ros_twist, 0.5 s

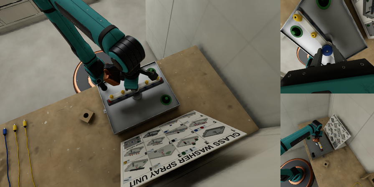R 472 239 166, 0 0 -100, 93 -36 0, 33. Camera 725 220 712, -36 6 -93, 29 95 -6

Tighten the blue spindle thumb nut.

twist: {linear: {x: 0.001, y: 0.001, z: 0.007}, angular: {x: 0.00, y: 0.00, z: 0.00}}
gripper: {position: 0.050}
